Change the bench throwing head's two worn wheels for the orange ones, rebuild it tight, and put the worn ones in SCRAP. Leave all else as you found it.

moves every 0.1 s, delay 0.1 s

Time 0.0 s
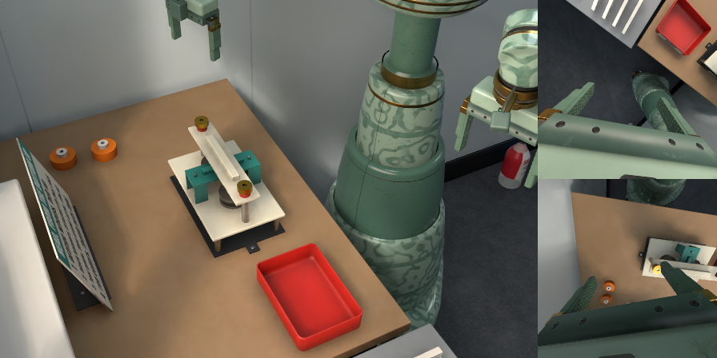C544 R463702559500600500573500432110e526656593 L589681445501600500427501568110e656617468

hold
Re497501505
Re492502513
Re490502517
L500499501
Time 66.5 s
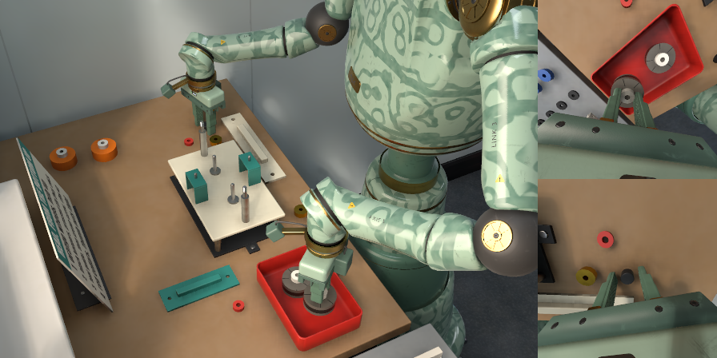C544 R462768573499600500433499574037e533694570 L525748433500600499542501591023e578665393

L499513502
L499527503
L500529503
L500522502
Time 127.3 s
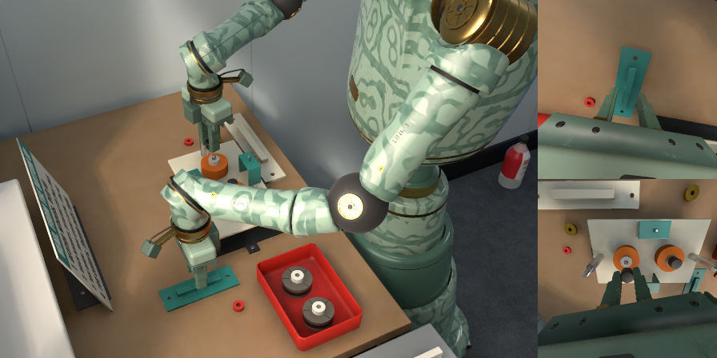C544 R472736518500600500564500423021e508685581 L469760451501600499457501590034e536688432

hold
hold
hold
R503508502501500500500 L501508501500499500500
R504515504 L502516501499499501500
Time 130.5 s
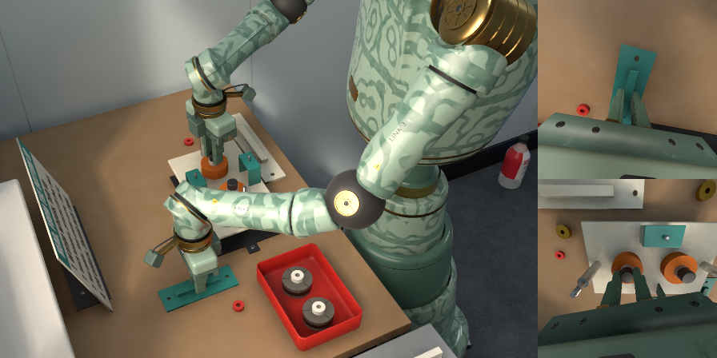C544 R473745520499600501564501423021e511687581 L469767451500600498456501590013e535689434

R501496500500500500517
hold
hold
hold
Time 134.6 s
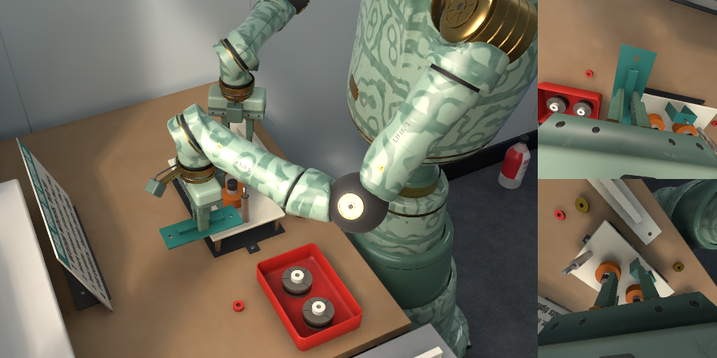C544 R486738526498600500600502495035e513687590 L471734464499600498456501590013e535687430

R506524554500477499500 L509480549
R506525554500477500500 L510494557
R506526553500477501500 L510501559
R505526544500480501500 L510505557e494505540
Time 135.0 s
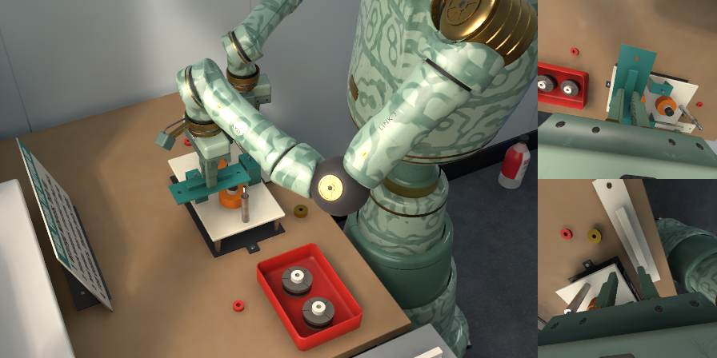C544 R488749548499600499596501528035e521686610 L475727485500600498456501590013e529685438

R503525530501486500500 L510510556
R502519516501492500500 L509515546
R501509506 L505520529
L502518513
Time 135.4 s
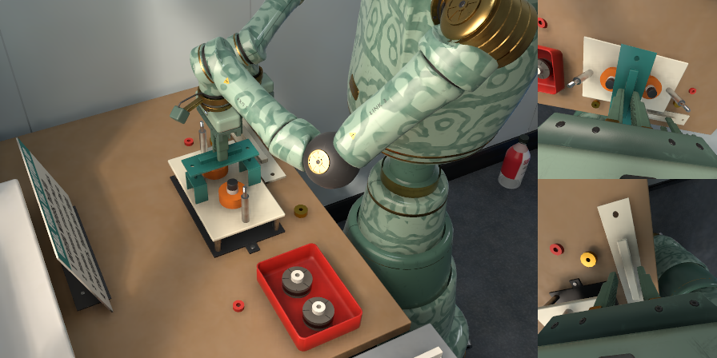C544 R490758560499600500589501545035e527684619 L478732506500600498456502590013e528687454

L501510504
hold
hold
R500500500
R501506500 L500500499
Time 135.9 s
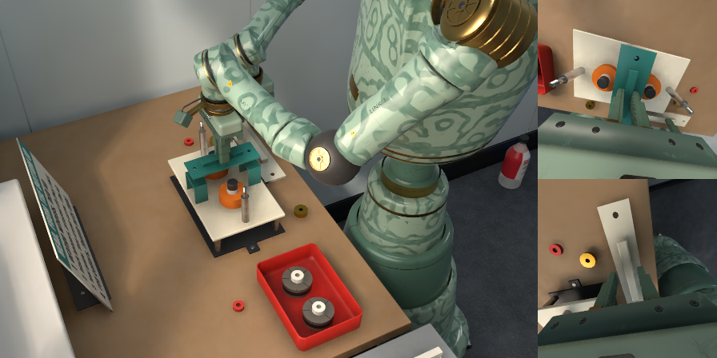C544 R490758560499600500589501545035e527684619 L478736508500600499456501590013e528688457

R501515500 L500503499501500499500
R501520500 L501505499
R501519500500501499500 L501505500
R501512500 L500504500
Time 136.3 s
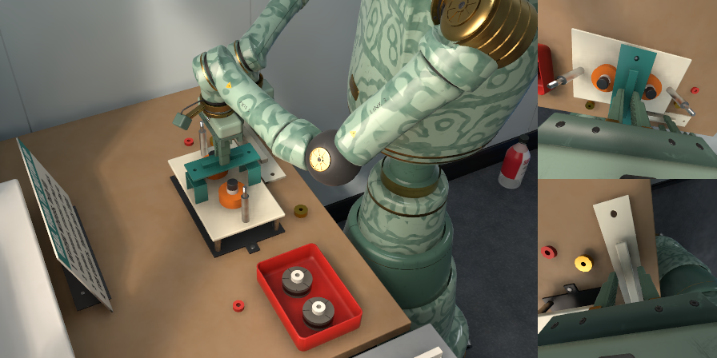C544 R490763560499600500589501545035e528686617 L479737508501600500456501590013e529688457

R501505500 L500504500
L500503500
hold
hold
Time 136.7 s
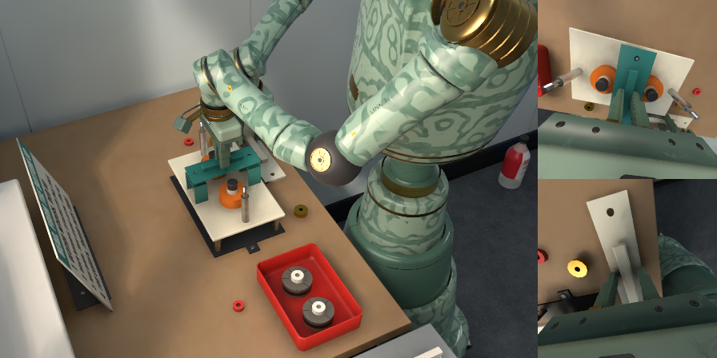C544 R490767560500600500590500544035e528687616 L479739508501600499456501590013e529688457

R500500500501500501465
hold
R500499499500500500500
R500499500
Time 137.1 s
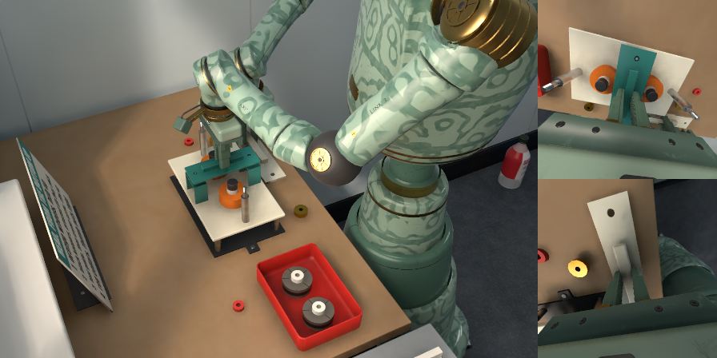C544 R490767560499600501590500544017e528687616 L478739508501600500456501590013e529688457

hold
hold
L501504500
L501508500500500500521
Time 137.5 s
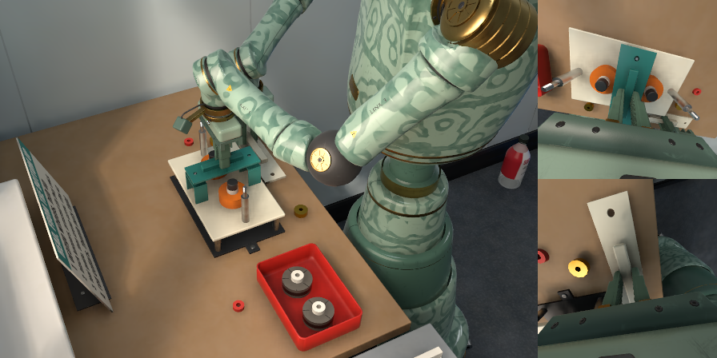C544 R490767560499600501590500544017e528687616 L478739508501600500456501590013e529688457

hold
L500502500
hold
R501497500 L500497499
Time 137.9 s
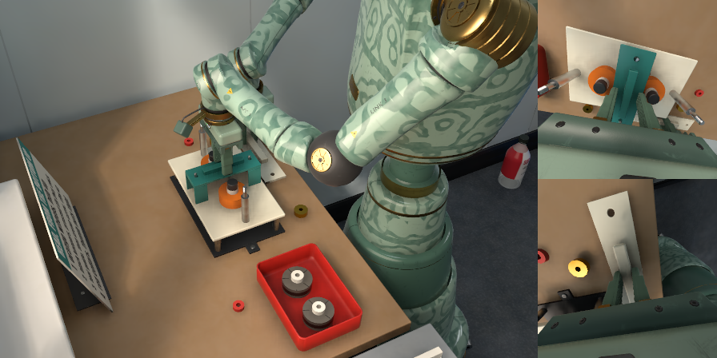C544 R490767560499600501590500544017e528687616 L479742508501600499456501590034e529689457

R500486500 L501483496
R500472500 L502471490500500500504
R500459499 L504473472
R500451497 L506484455500501500500
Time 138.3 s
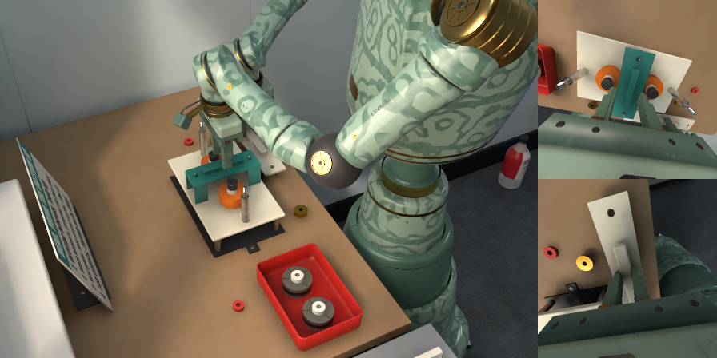C544 R490759560499600500590501544017e527685618 L479734505500600500456500590038e529688455

R497450488 L508497446
R494453478 L508507444
R490462468 L507517447499501499500
R488469460 L506523450
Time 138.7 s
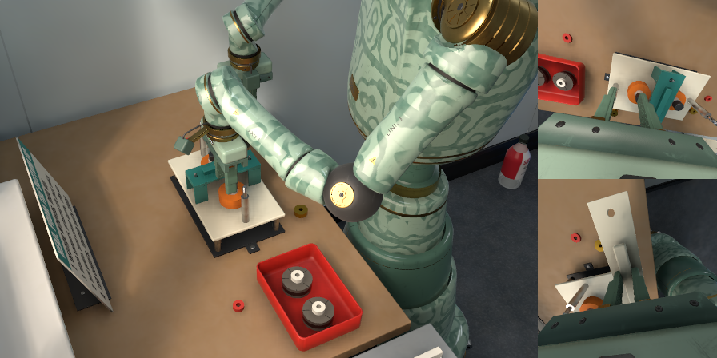C544 R488739554499600501590501544017e521680620 L482733483500600500457500590038e535689439

R487476455e474503461 L506526452499501500500
R486480453 L507528451
R486481452 L507528451500501500500
R486482453 L507527452
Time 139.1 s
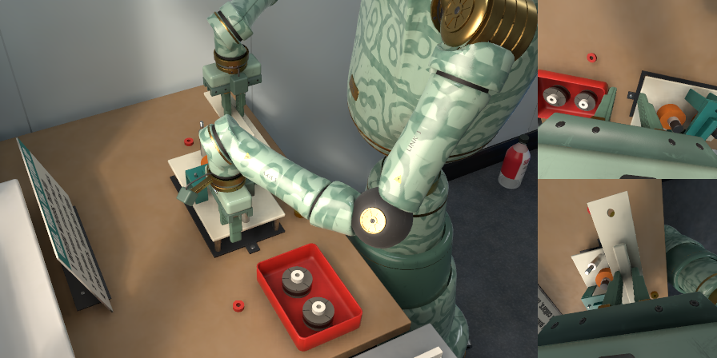C544 R482729535500600501590500544017e510680604 L485745463501600499458501591038e544690426

R486484453 L506528453500501501500
R487488455 L506529456499501501500
R491499467499499500500 L505528467
R495510482 L503524480
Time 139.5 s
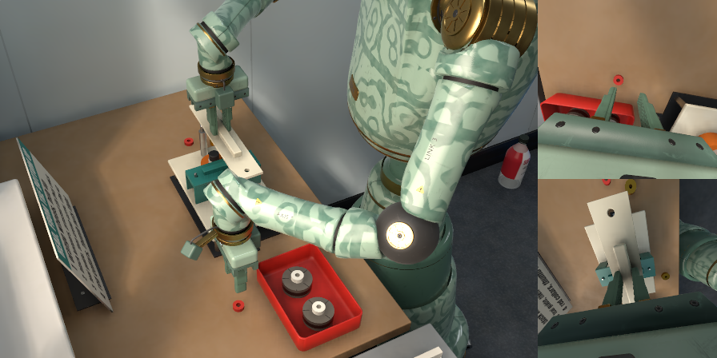C544 R477724516500600501590500544017e501676585 L488757444501600499460501591038e552689418

R499511495 L501513492
R500505500
hold
hold
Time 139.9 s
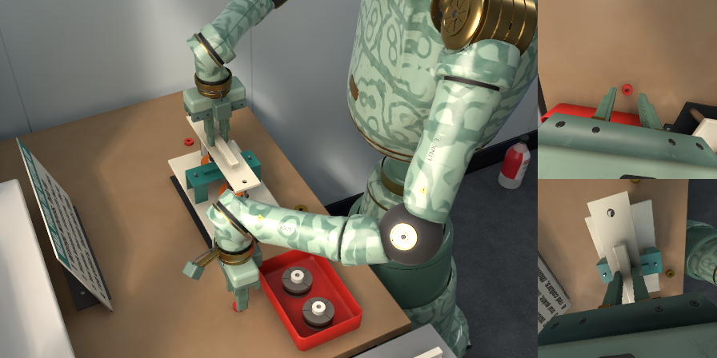C544 R476727513500600500589500545017e502678580 L488762440501600499460501591038e554689417

R501501500500501500500 L501510501500508500500
R501503501 L502518501500515500500
R501504501500501501500 L501518501500512500500
R501504501 L500512501
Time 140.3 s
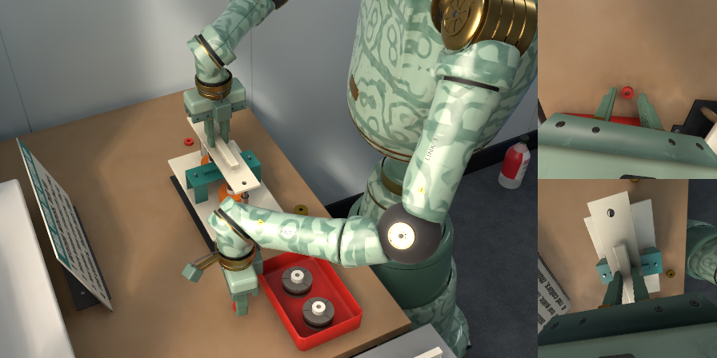C544 R476728513499600500590500544017e502678580 L488767440501600499472501596038e553690418

R501504500
R500505500 L501501500500500500462
R500506500
R501506500
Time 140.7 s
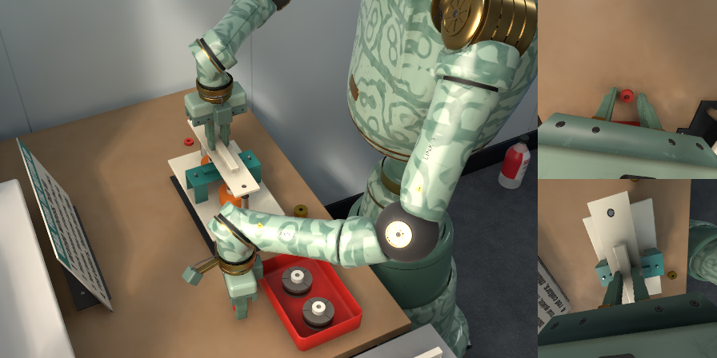C544 R476731513499600501590501543017e503679580 L489769441501600499474501596022e553690420

hold
R500501500
hold
hold
hold
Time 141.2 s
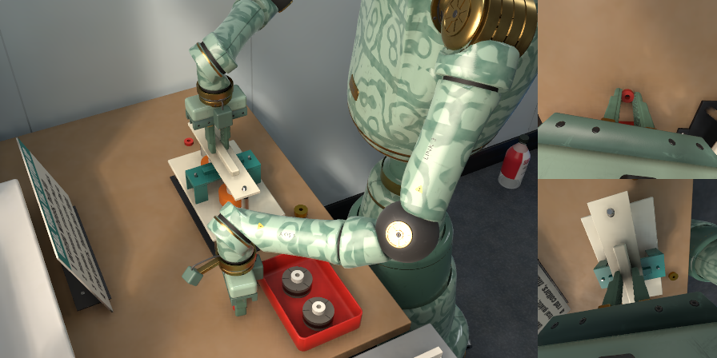C544 R476732513499600500590501543017e504680580 L489769441501600499473501596020e553690419

hold
R501504500
R501508501
R501510501501500500500e505506496
R500509500502500500519
R501504499
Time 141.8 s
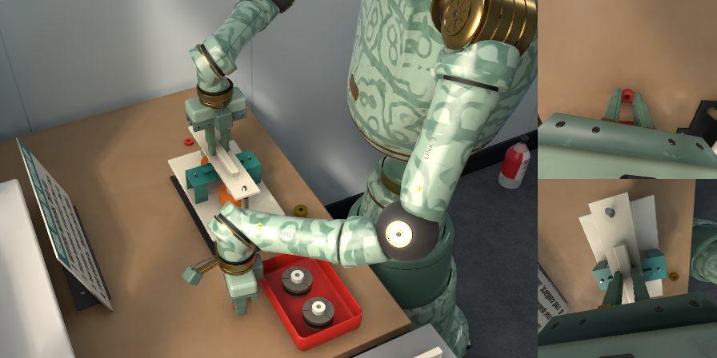C544 R476735513499600500590501544017e505681580 L489769441501600499473501596020e553690420

hold
hold
R500497501
R498484504
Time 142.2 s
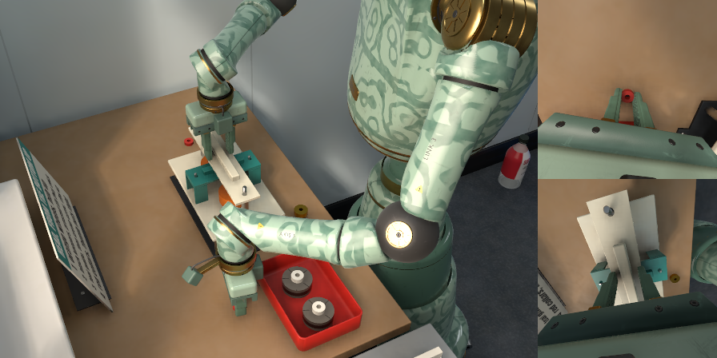C544 R476736513499600501590500544036e506682579 L489769441501600499473501596020e553690419

R495472510
R487477527
R481491542
R477501550
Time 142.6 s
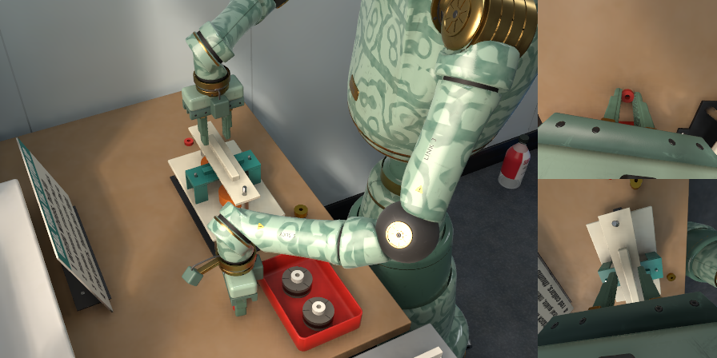C544 R474728518499600501590501544036e503678584 L489769441501600499473501596020e553690419

R477508550
R478519547
R480530542
R483538538
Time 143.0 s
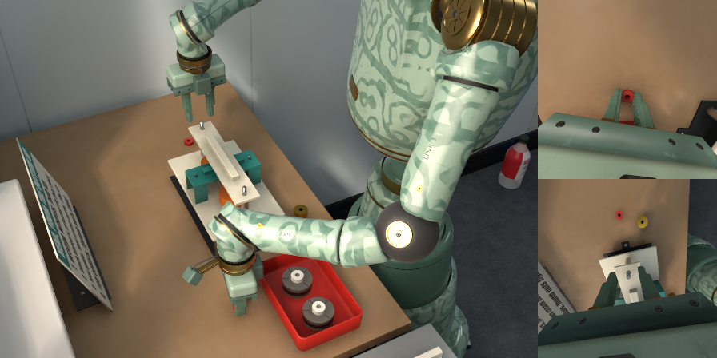C544 R464731538499600500590500543036e505677598 L489769441501600499473501596020e553690419

R485541534
R486544532
R487544529
R490538521
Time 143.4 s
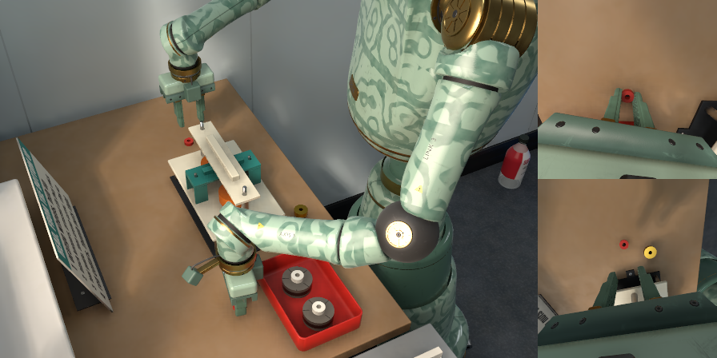C544 R457748553500600501590500543036e509680601 L489769441501600499473501596020e553690419

R495529511
R498516504
R500506501
hold
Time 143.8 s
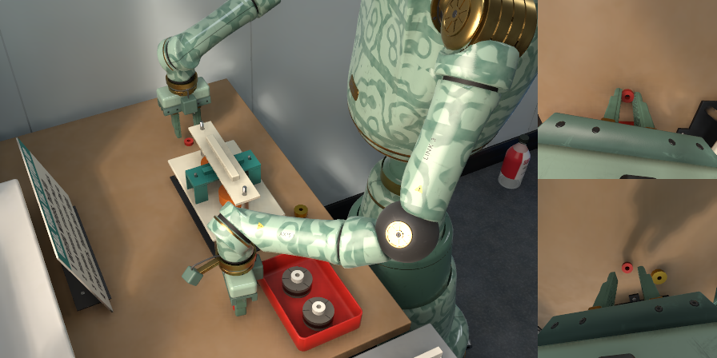C544 R454761560500600501590500544036e510682599 L489769441501600499473501596020e553690419

hold
R501510499499500501500
R501519499
R501518499
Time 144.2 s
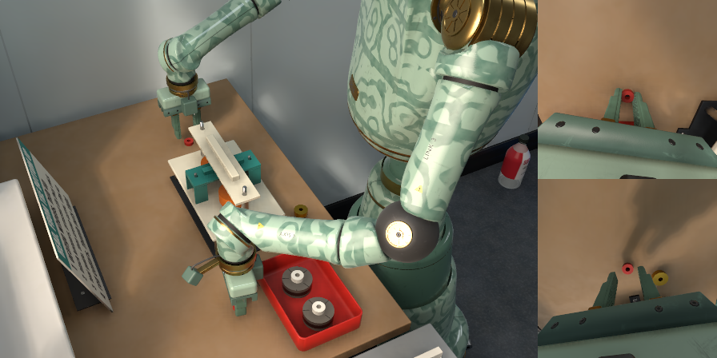C544 R454763560499600500590501544036e511683598 L489769441501600499473501596020e553690419

R500511499
R500505500
hold
hold
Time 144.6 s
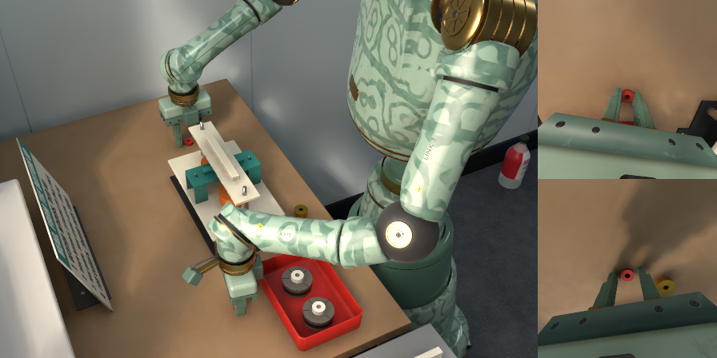C544 R454768559499600500590501544036e511684595 L489769441501600499473501596020e553690419

R501500500500500500464
hold
hold
hold
hold
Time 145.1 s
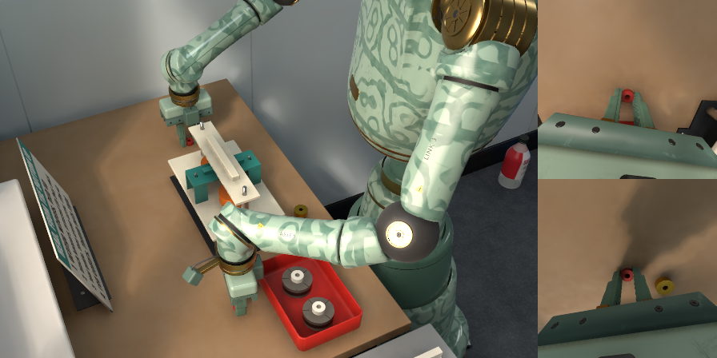C544 R454768559499600500590501544021e511684595 L489769441501600499473501596020e553690419

hold
R501486498 L500485504500502500500
R502472495 L500470510500506500500
R505461488 L501460522500514500500
R510457480 L502459533500521500500
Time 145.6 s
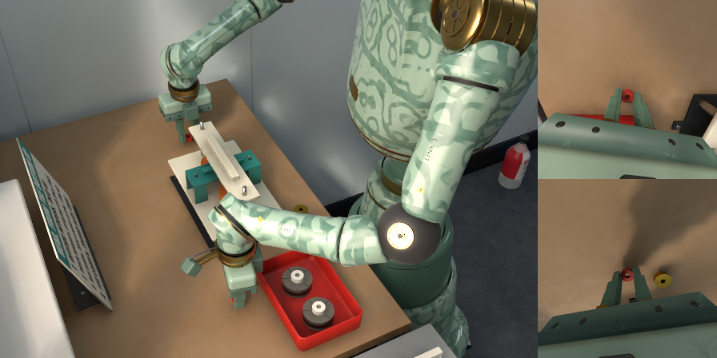C544 R454763558498600500590501544021e511683598 L488763443500600499477501597020e553689418

R512455476 L502459540500525500500
R512456474 L502460542500526499500
R512456473 L502460542500527499500
R512456472 L502460542500527500500
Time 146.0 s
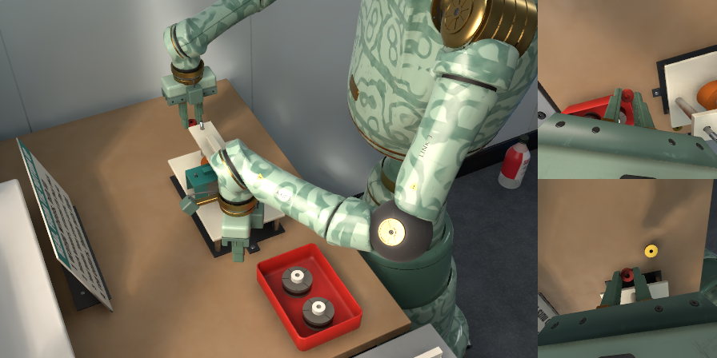C544 R459745549498600500590502543021e510681601 L489746458500600499510501599020e549688418

R513456471 L502461543500527500500
R514460471 L502463542500526499500e473494518
R512474474 L502471539500524499500e475495521
R510489479 L502482533500521500500e481497519
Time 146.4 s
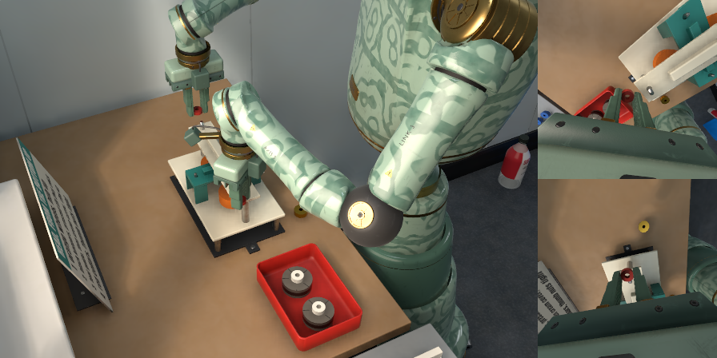C544 R464727538498600500590502543021e504676599 L489730475499600499547501588020e538685424

R506499487 L501494520500513500500
R503503495 L501503508
R501503499
R500501500
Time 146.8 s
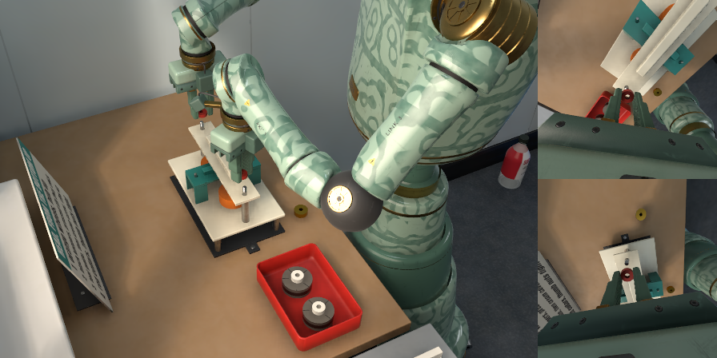C544 R467725532499600500590501543021e503676595 L489726485500600499564501577020e533685429

hold
hold
R499508504 L502508498500500499500
R498515507501500499500 L504515496
R498515506 L504514497
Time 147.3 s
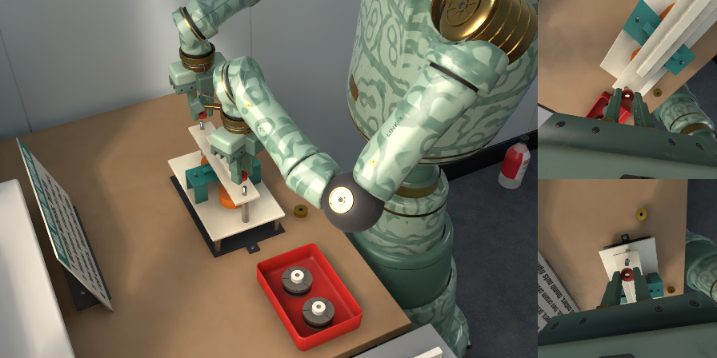C544 R467727532499600500590501543021e503677595 L490728484500600499564501577020e534685429

R499508501 L502508499
R500506500 L501506500
R501505500 L500505500
L500503500
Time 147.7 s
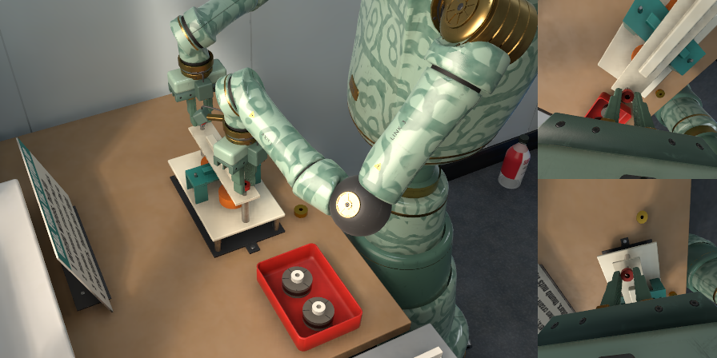C544 R466732533500600501590500543021e505678595 L491732483501600499564500577020e537687430

R500501500
R500500500
hold
R501500500 L500501500
R500504500 L500505500
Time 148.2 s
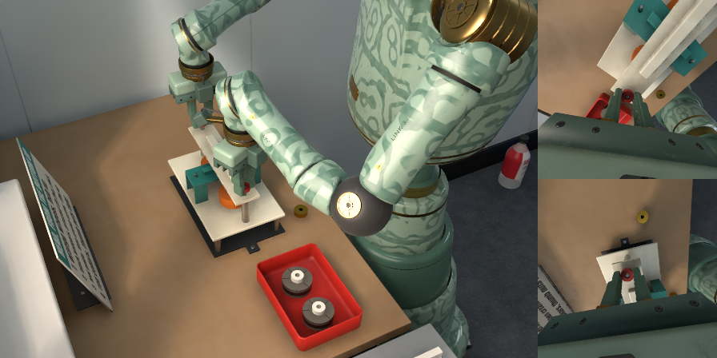C544 R466733533500600501590500544021e505678594 L490733483501600499564500577020e537688430

R500509500 L501508500
R500509500e505506497 L501509500
R501507500500500500517 L501509500500500500518
R500504500
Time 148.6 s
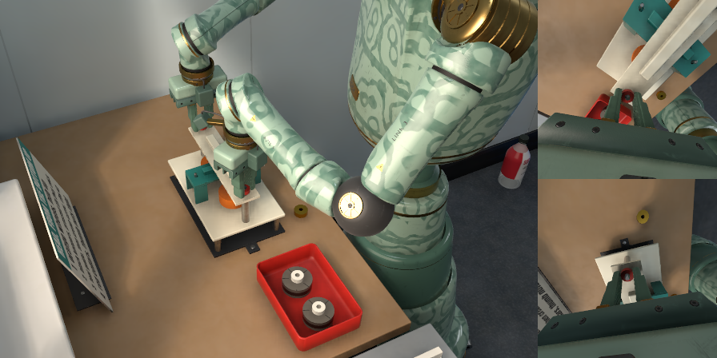C544 R466735533500600501590500544021e506680594 L490735483500600499564500577020e538688430

hold
hold
R500498501 L499499500
R500483501 L500485500
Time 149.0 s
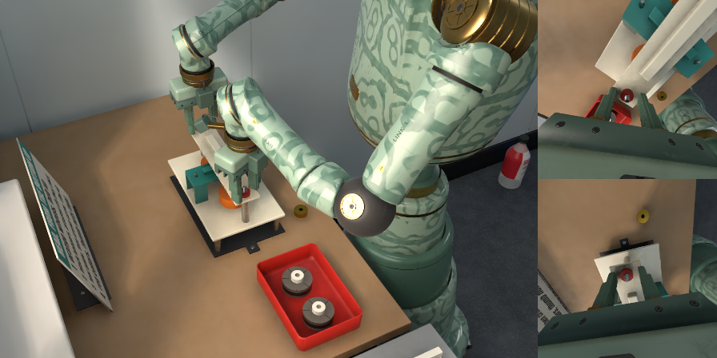C544 R466736533500600501590500544038e507680593 L491737483501600499564500577038e538689430

R500469505500500500506 L503472502499499500506
R503483520 L518477510499496500500e496496498
R506511536 L532494519500491499500e506506503
R508534541500500500500 L539514523500489499500e517515508
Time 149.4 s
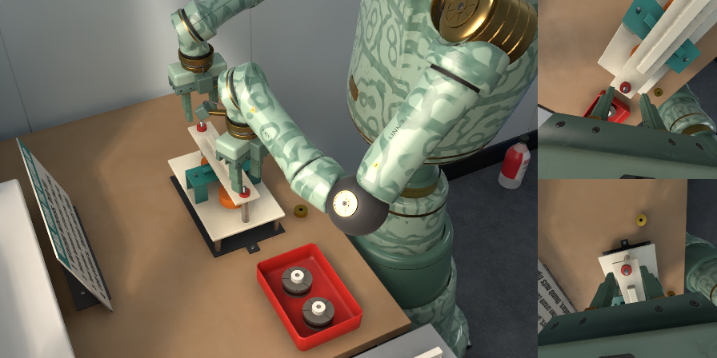C544 R466729537499600501590500544044e505677598 L493729485500600498562501579044e536687429

R507543536 L536527521500490500500
R506548532 L533537518500491500500
R505548528 L529540516501492500500
R504542522 L527543516501493500500
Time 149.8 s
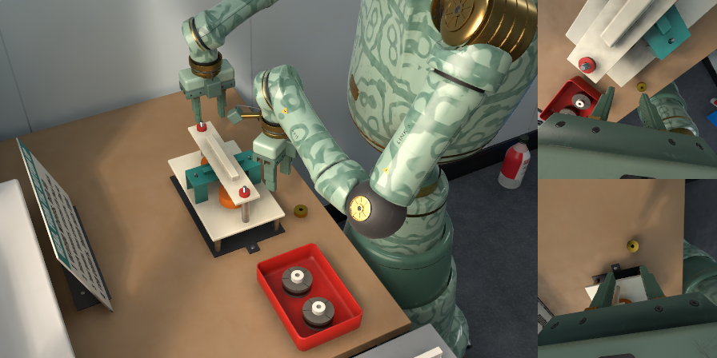C544 R469745552500600501590500544044e515682608 L508739494501600498549501587044e545694433

R502532514 L524543515500493500500
R501517505 L517536510500495500500
L510527505
L504514502
